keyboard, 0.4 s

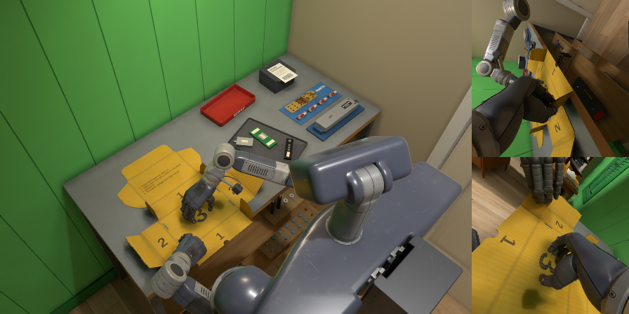R -124 1130 683, -1 100 0, -79 0 -62, 53, tips 15 13 124, 21 81 125, 4 81 125, -12 81 122, -28 83 109. L -156 1093 523, -38 82 43, -75 0 -67, 0, tips 16 -37 124, 21 -52 126, 4 -50 125, -12 -46 121, -28 -49 110. Base. Camera 1147, -1 77 64, 100 1 0

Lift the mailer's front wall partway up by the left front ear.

R> s1 x15 middle 0 -1 1 L> a10 r5 w15 k8 l8 ring -1 -1 1
